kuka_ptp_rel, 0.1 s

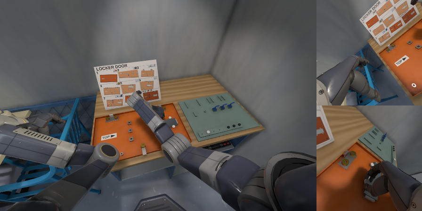R joints -24 52 -4 39 -32 -104 108, 578 -98 38, 0 0 -100, 7 -100 0, 10, tips 15 33 124, 24 59 125, 6 57 124, -10 43 56, -22 42 51. L joints -11 50 55 113 -17 -115 -53, 449 351 222, 0 0 -100, -100 0 0, 96, tips 15 12 123, 21 -106 124, 4 -106 125, -13 -107 122, -28 -104 102. Torso joints 605. Base. Camera 113 -14 666, 67 -13 -73, -19 -98 0

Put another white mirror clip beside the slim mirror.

R: PTP_REL {A1 0.03, A2 0.00, A3 0.02, A4 -0.39, A5 0.02, A6 0.35, A7 0.17}
R: GRIP(0.0)
